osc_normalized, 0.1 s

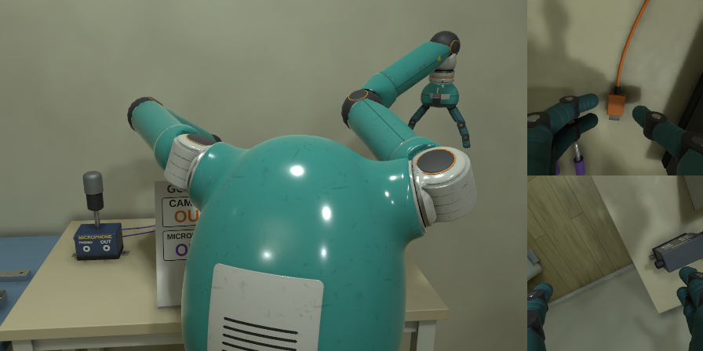R 529 -202 343, 0 0 -100, 0 100 0, 126, tips 0 -75 146, 12 74 147, -12 74 147. L 523 429 41, 0 0 -100, -82 -57 0, 35, tips 0 27 145, 12 -25 147, -12 -25 147. Base. Camera -878 -247 687, 89 33 -31, 34 -94 -1

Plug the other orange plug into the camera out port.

[0.000, 0.000, 0.000, 0.000, 0.000, 0.000, -1.00, 0.000, 0.000, 0.000, 0.000, 0.000, 0.000, 0.000, 0.000, 0.000, -0.002, 0.001, -0.005, 0.001, -0.001, -0.006, 0.45, 0.000, 0.000, 0.000, 0.000, 0.000, 0.000, 0.000, 0.000, 0.000, 0.000, 0.000, 0.000]
